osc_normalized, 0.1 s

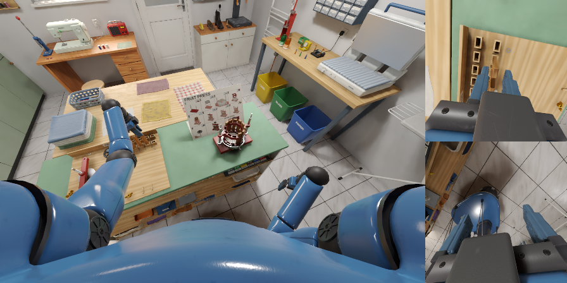R 300 -399 950, 0 0 -100, -34 -94 0, 94. L 625 454 1014, 6 -16 -98, -92 -38 0, 28. Base. Camera 101 2 1704, 56 0 -83, 1 -100 0

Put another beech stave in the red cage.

[0.000, 0.000, 0.000, 0.000, 0.000, 0.000, -1.00, -0.001, 0.000, -0.040, 0.000, 0.000, 0.000, 0.41, 0.000, 0.000, 0.000]
